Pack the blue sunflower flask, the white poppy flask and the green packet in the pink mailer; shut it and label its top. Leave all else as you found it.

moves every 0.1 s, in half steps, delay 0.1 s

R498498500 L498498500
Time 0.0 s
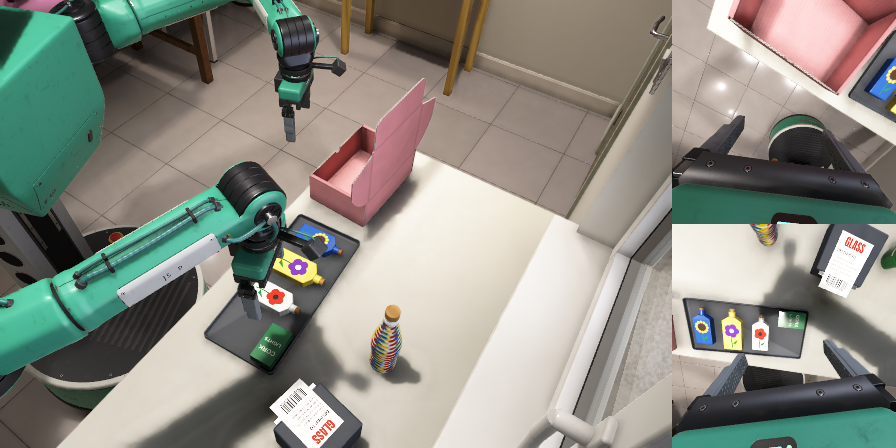C551 R480678363500600500477500403110e402634312 L486693479500600500477500403110e449648564

hold
R494498498 L496498498 B501501500
R492498497 L492498495 B502502500
R492498495 L490498495 B503503500
R490498493 L490498495 B503504500
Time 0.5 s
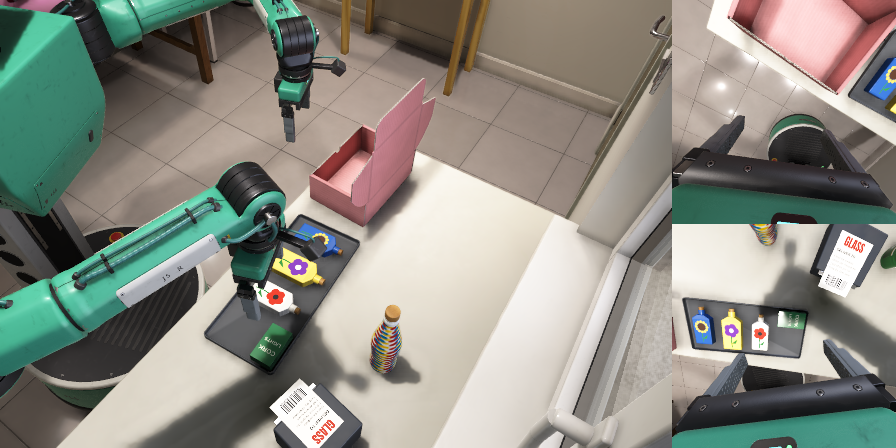C551 R479678363500600500477500403110e402634312 L486693479500600500477500403110e451648565

R487498491 L488498493 B504505500
R484498493 L485498491 B505506500
R485498491 L485498489 B506507500
R483500489 L483500489 B507508500
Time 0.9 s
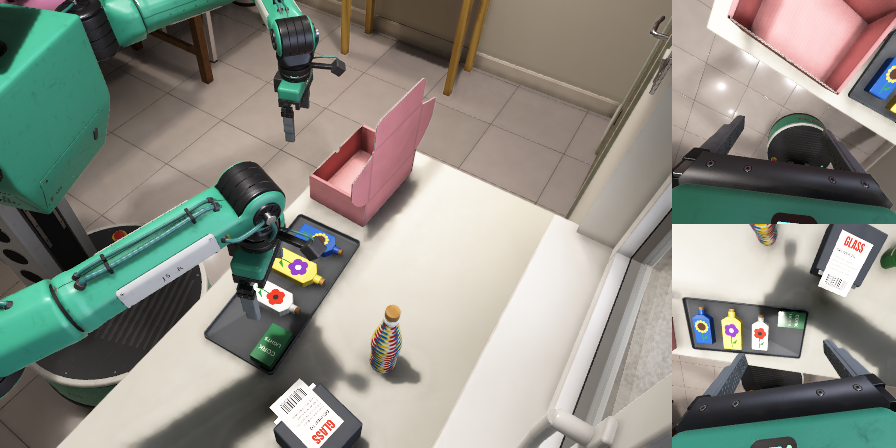C551 R479678363500600500477500403110e402635312 L486693479500600500477500403110e453648566

R479498487 L481498487 B507509500
R479498487 L479498487 B508509500
R477498484 L477498484 B508510500
R477498484 L475498482 B509511500
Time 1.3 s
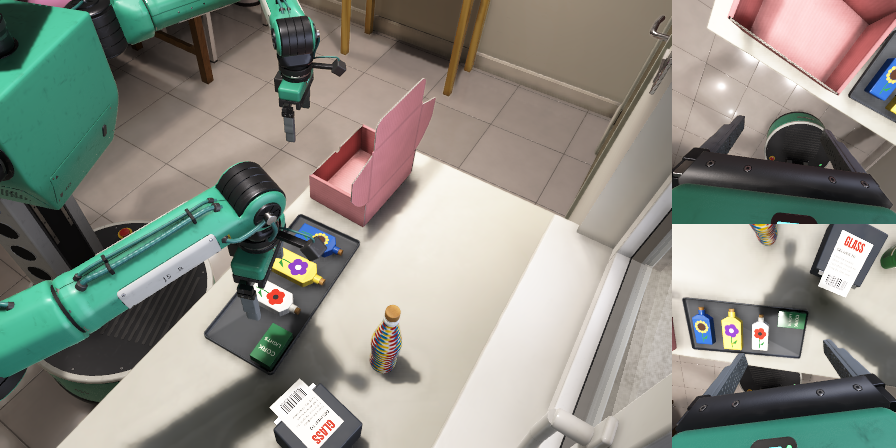C551 R479678363500600500477500403110e402636312 L486693479500600500477500403110e459648568

R475498484 L475498482 B509511500
R473498484 L475498484 B510512500
R473498482 L473500482 B510512500
R473498482 L473500482 B511513500
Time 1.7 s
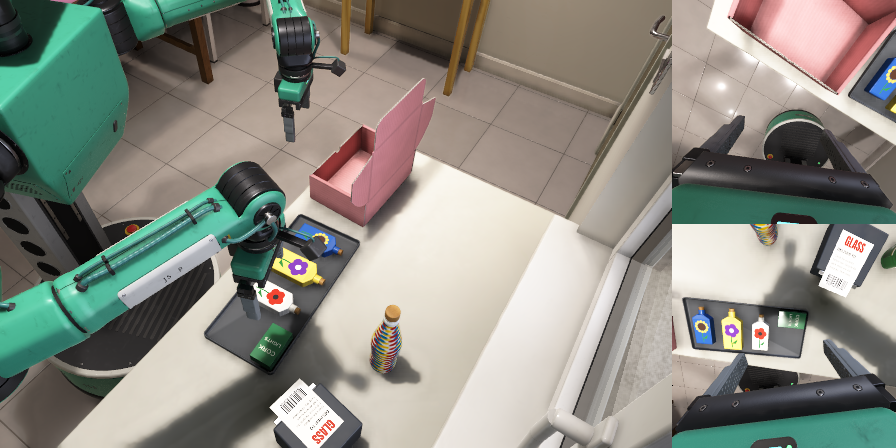C551 R479678363500600500477500403110e402636312 L486693479500600500477500403110e463647569

R471498482 L471498482 B511513500
R471498480 L471498480 B511513500
R471498480 L471498480 B511513500
R469498480 L471498480 B511513500
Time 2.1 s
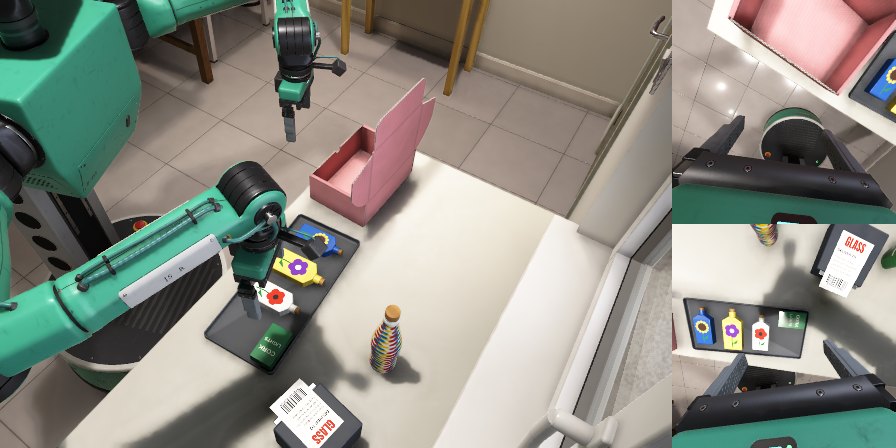C551 R480678363500600500477500403110e402637313 L486693479500600500477500403110e473647571

R471498482e471498486 L471498482 B511513500
R471498482 L471500482e507490482 B511513500
R471498482 L473498482e509494481 B511513500
R473498482 L473498480e509496483 B510512500
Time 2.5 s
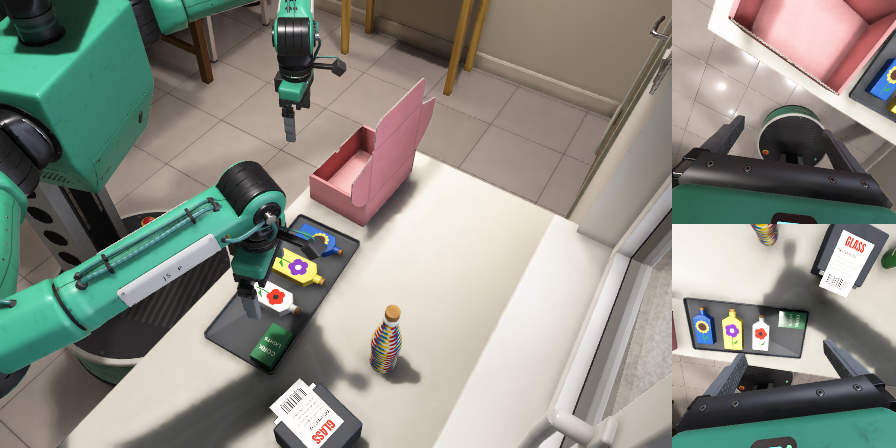C551 R480678363500600500477500403110e401637314 L486693479500600500477500403110e478646572

R475498482 L473500482e509500479 B510512500
R473500482 L473500484e507500482 B510512500
R475496484 L477496484 B509511500
R477498486 L477500484 B509510500
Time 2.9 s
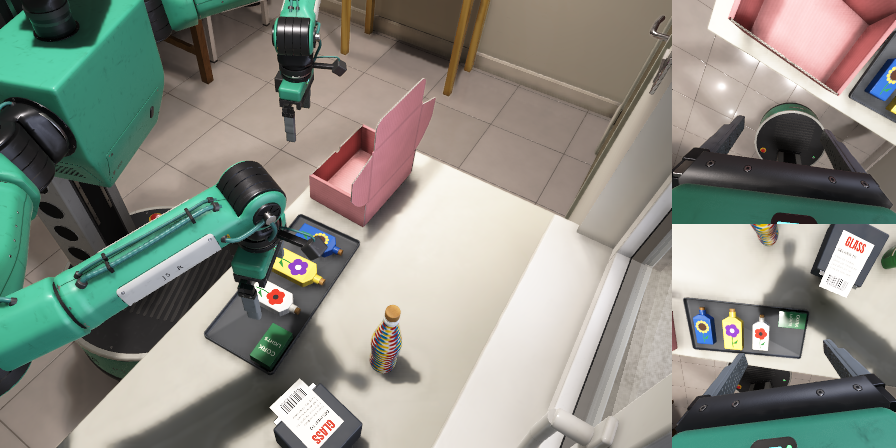C551 R480678363500600500477500403110e401638315 L486693479499600500477500403110e486645572

R479496487 L477498484 B508510500
R479500489 L481498487 B508509500
R481498491 L483498491 B507508500
R483498491 L483498491 B506507500
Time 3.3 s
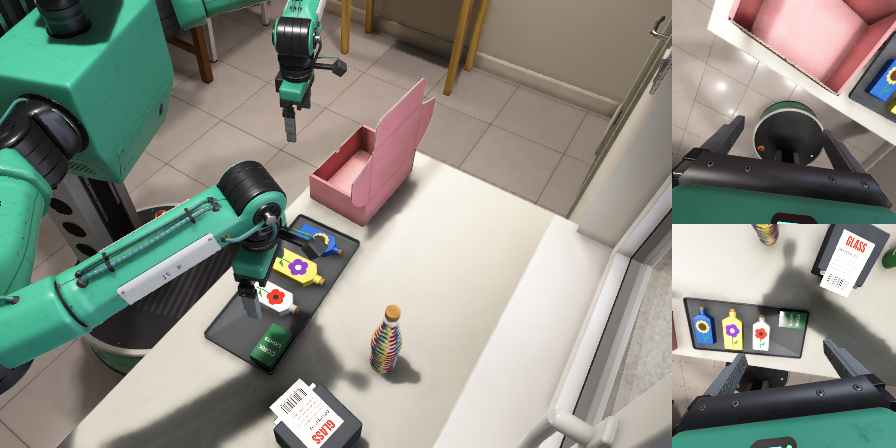C551 R480678364500600500477500403110e400640317 L486693479499600500477500403110e492645572

R485498491 L485500491 B505507500
R487498491 L486498493 B505506500
R490498495 L488498493 B504505500
R492498495 L490498495 B503504500
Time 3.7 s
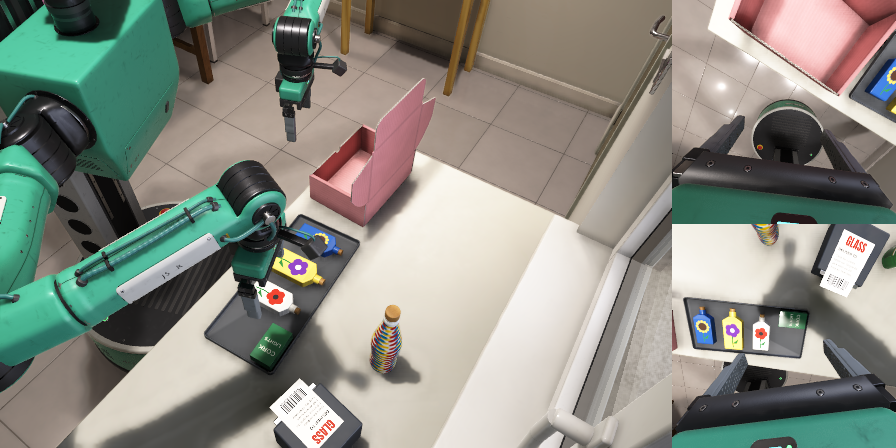C551 R480678364500600500477500403110e400641318 L486693480499600500477500403110e495645572

R492498497 L492498497 B503503500
R494496500 L494498500
R496498500
hold
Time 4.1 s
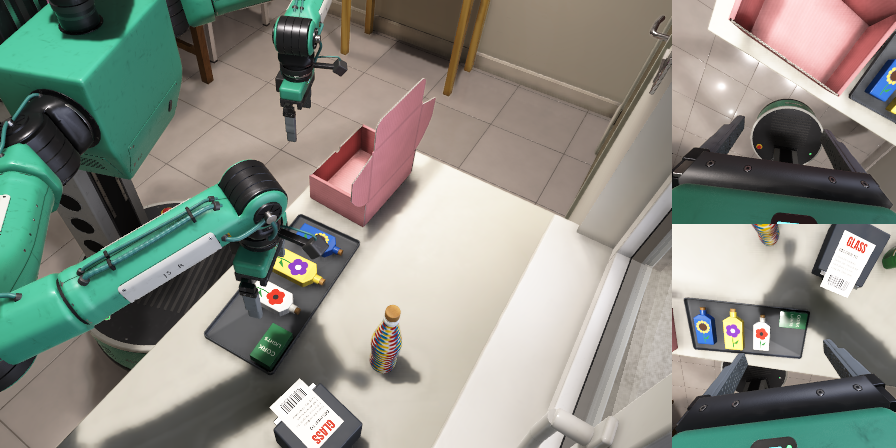C551 R480678364500600500477500403110e400641318 L486693479499600500477500403110e497644572

hold
hold
hold
R498506506500502500460 L517498515
R495516512500504500460 L538498529
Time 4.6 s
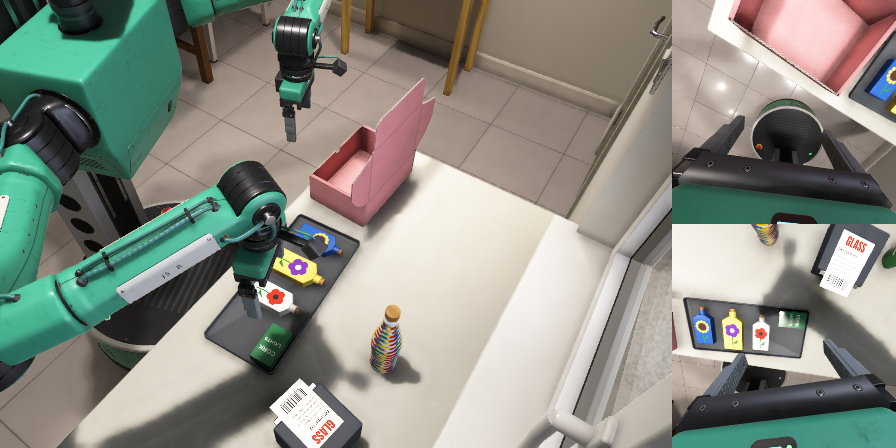C551 R480678364500600500477500403110e400641318 L486693479499600500477500403110e497644572

R495524520500506500467 L561498544
R496532524500508500500 L578500555
R496540528500510500500 L588500564
R494548532500512500500 L592498566
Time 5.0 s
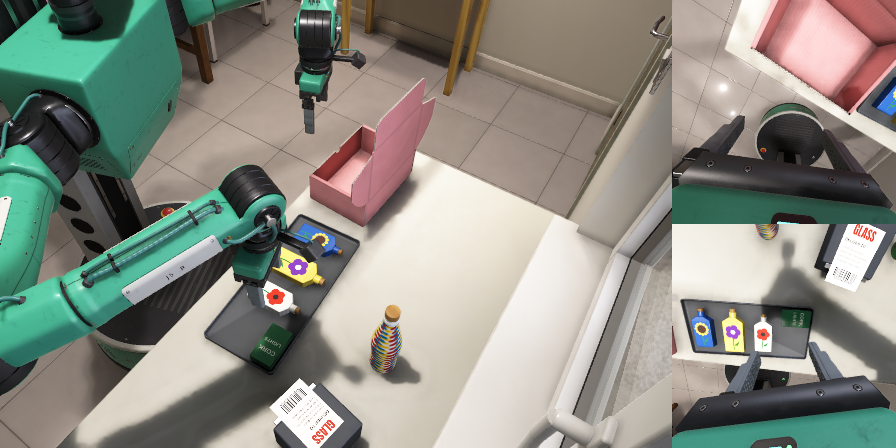C551 R479684367500600500472500404069e401643318 L501693489499600500477499403110e492647583

R492552534500512500500 L594498566
R492554534500512500500 L594498566e482502531
R494554534500514500500 L592498566e487500521
R494554536500514500500 L594498564e491498513
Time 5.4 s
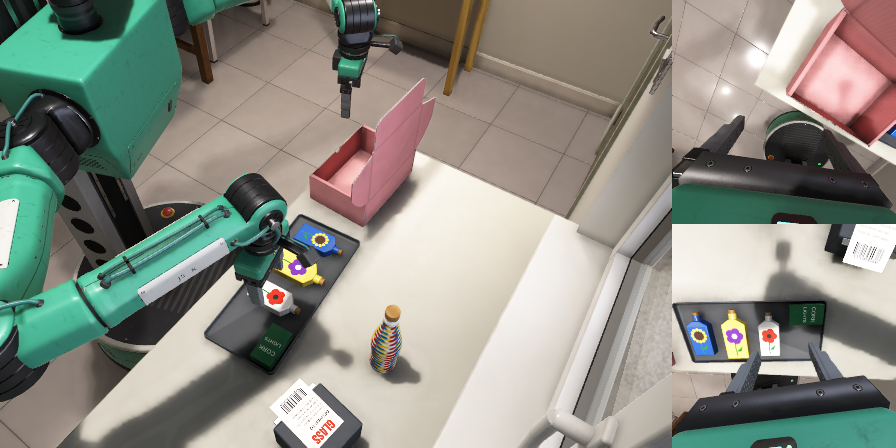C551 R478696374500600500463500407069e404647319 L521693503499600500477499403110e488648591

R494552534500512500500 L594500564
R492548532500512500500 L592498564
R494540526500510500500e518506505 L588498562
R495534522500508500500 L582498556
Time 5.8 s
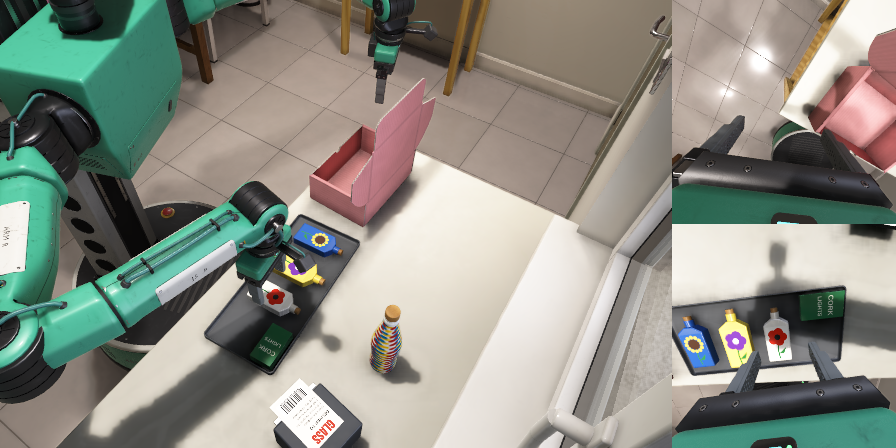C551 R477706380500600500455500411069e407649319 L539693516499600500477499403110e487648592

R497524516500506498500 L565498544
R495518512500504500500 L544498531
R496508506500502500500 L521496513
L506496502500500500500
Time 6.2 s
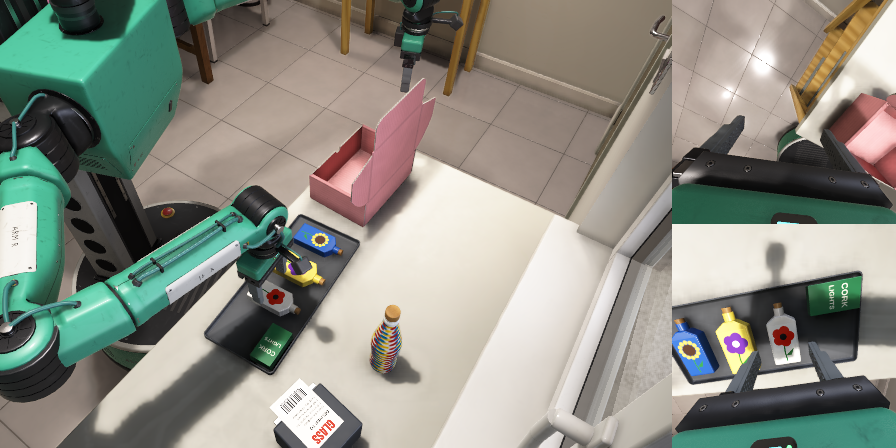C551 R476713384499600500451500413069e409650320 L555693526499600500477500403110e488649590

hold
L498498500
hold
hold
L496498500
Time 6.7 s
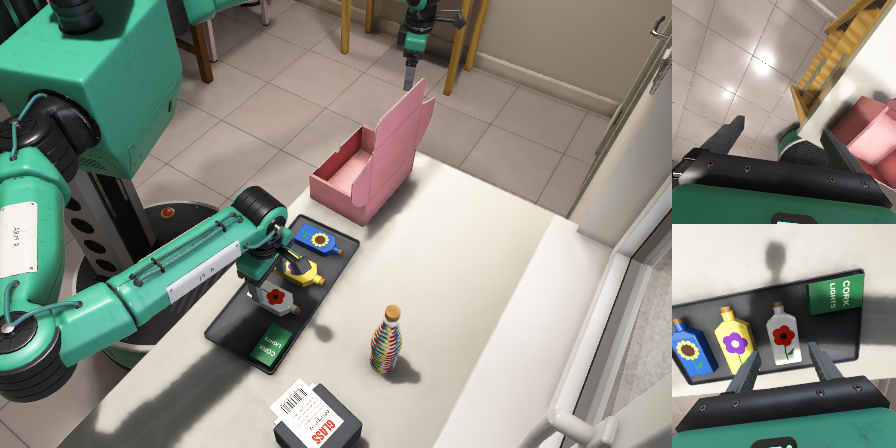C551 R476713384500600500451500413069e409650320 L555693526499600500477500403110e488649590

R498496502
L496496500
hold
hold
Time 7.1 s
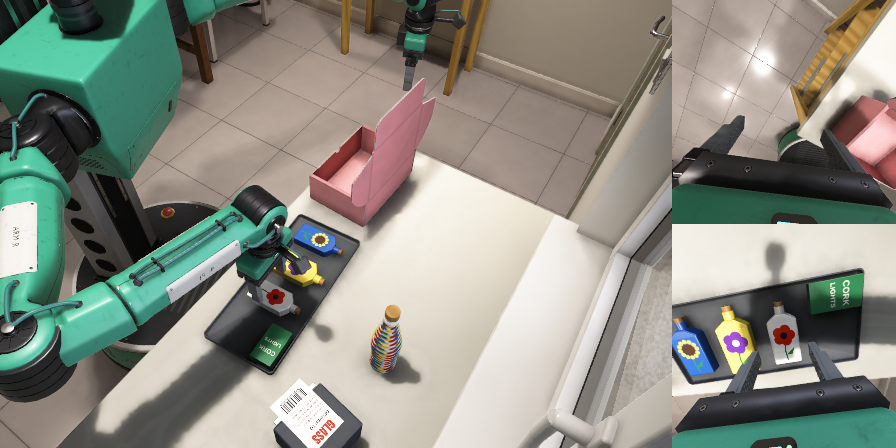C551 R476712385500600500451500413069e409650320 L555693526499600500477500403110e488649590

hold
R498516500
R496534500
R496540500
R498534500
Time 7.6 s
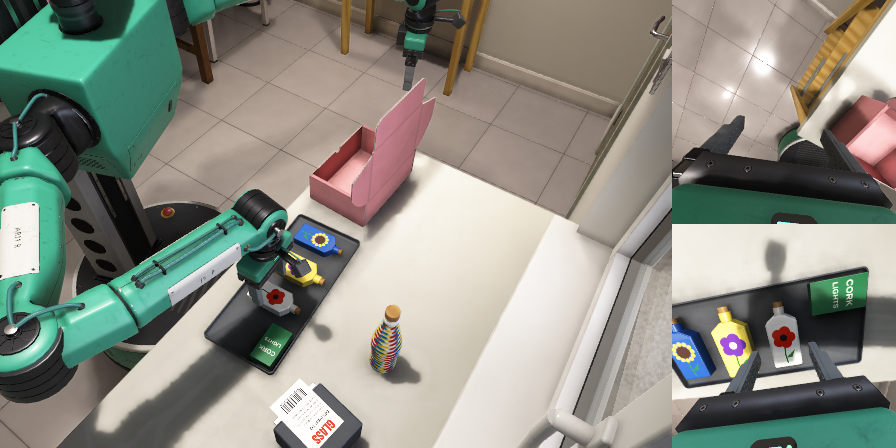C551 R476716385499600500451500413069e409652320 L555693526499600500477500403110e488649590

R498530500
R498526500
R498516500
hold
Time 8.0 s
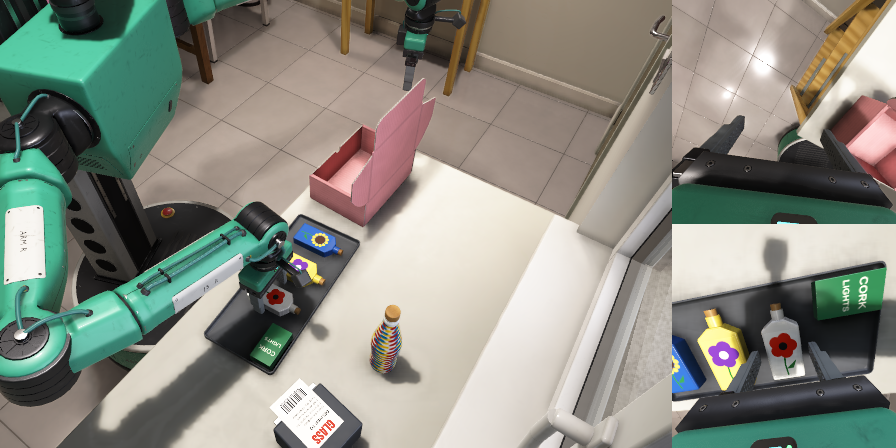C551 R476724384499600500451500413069e410655320 L555693526499600500477500403110e488649590

hold
R498496502500500500464
hold
hold
hold
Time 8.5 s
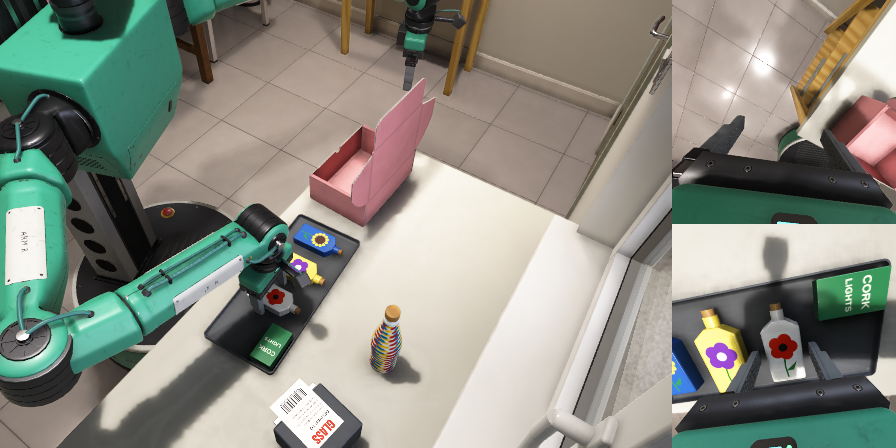C551 R476724385499600500451500413069e410655320 L555693526499600500477500403110e488649590

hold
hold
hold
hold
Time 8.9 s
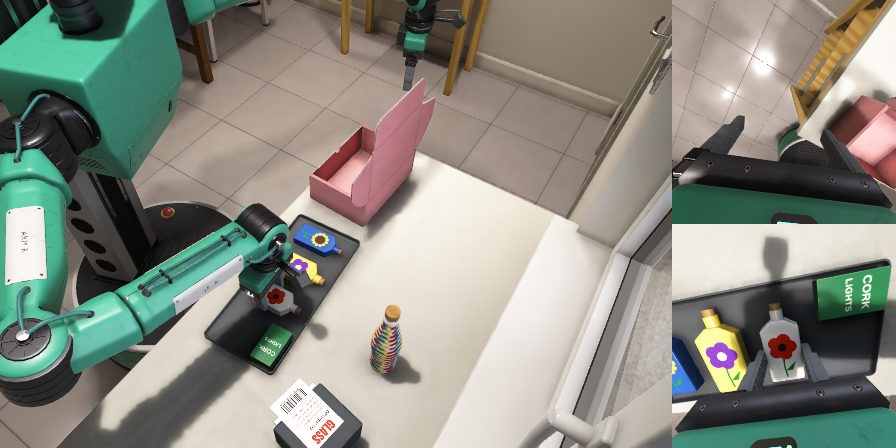C551 R476724385499600500451500413048e410655320 L555693526499600500477500403110e488649590

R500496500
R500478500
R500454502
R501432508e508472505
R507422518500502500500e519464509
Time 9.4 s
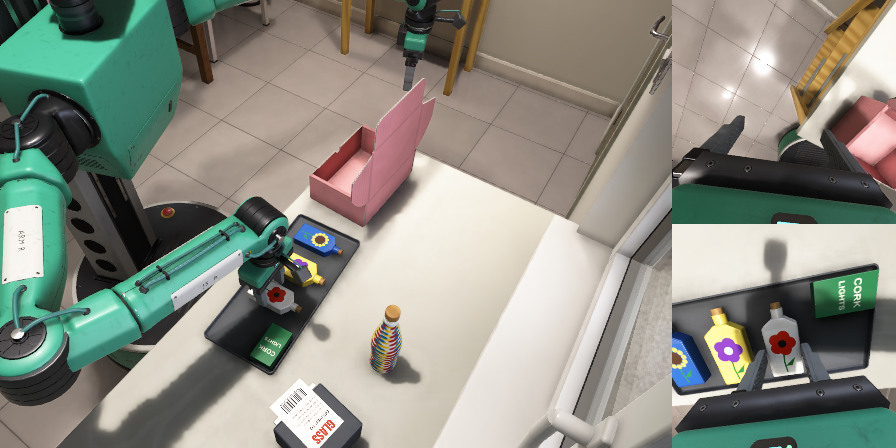C551 R476717385500600500451500413049e409654320 L555693526499600500477500403110e488649590

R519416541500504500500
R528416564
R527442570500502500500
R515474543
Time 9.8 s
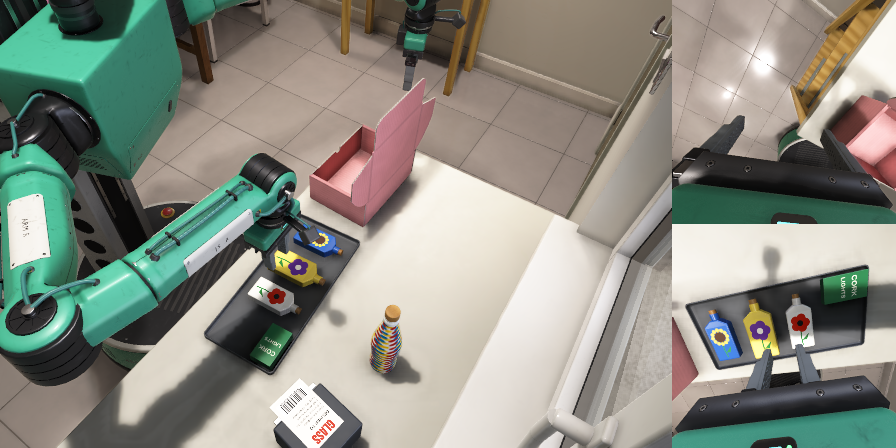C551 R481700395500600500449500414033e417646324 L555693526499600500477500403110e488649590

L498498500
hold
R496502496500500500534
R491514485
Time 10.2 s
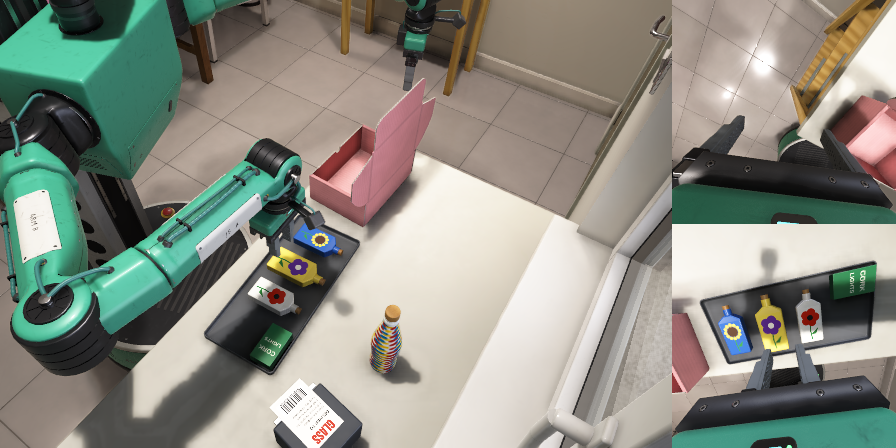C551 R482699398500600500449500414033e422644327 L555693526499600500477500403110e488649590

R486530469500498500500
R479548452
R474554444500498498500
R477548452500498498500
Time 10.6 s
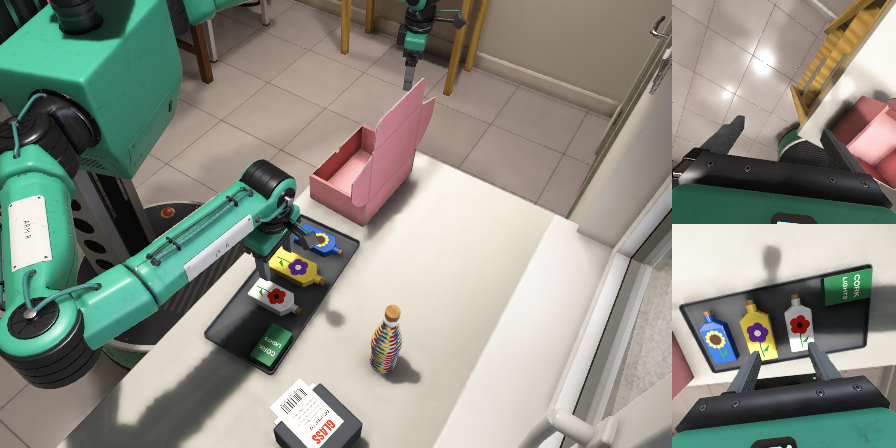C551 R479707391500600500450500414067e417648323 L555693526499600500477499403110e488649590

R484534465
R491516483
hold
hold
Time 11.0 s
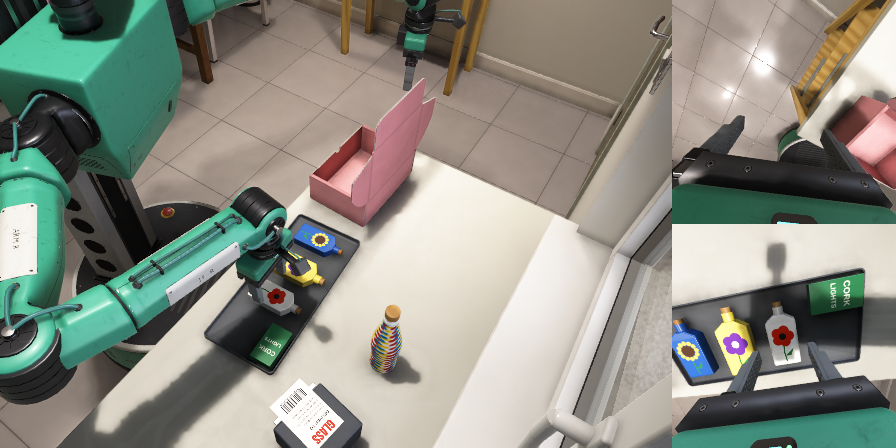C551 R476713384500600500450500413067e409652320 L555693526499600500477500403110e488649590

R498500500
R498516500
R498532500
R498536500
R498532500
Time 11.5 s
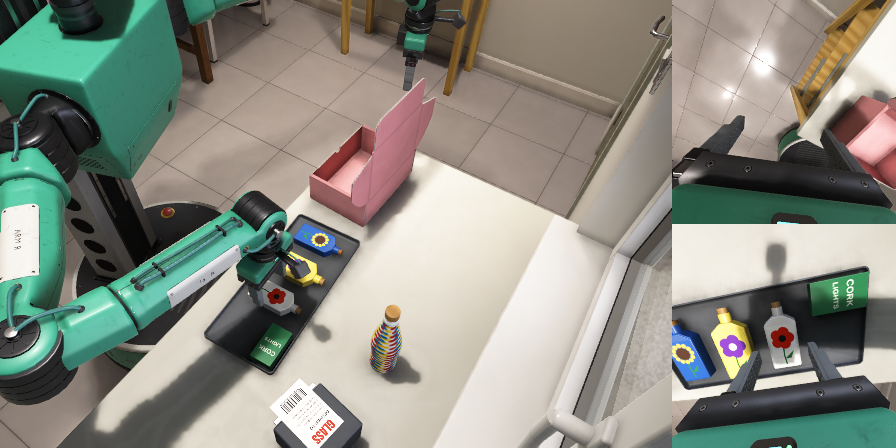C551 R476717384500600500450500413067e409653320 L555693526499600500477500403110e488649590

R498530500e506508504
R498526500e506504502
R500514500
R500504500
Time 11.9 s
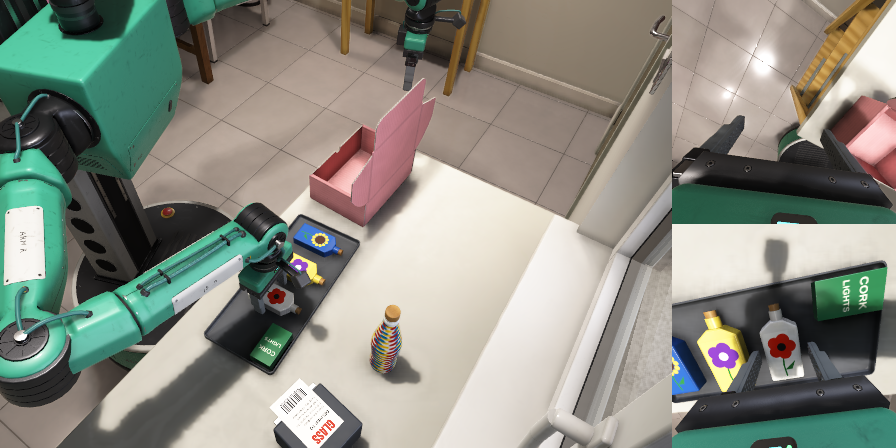C551 R476723384500600500450500413067e409655320 L555693526499600500477500403110e488649590

hold
hold
R498498500500498500466
hold
R498498500500500500500
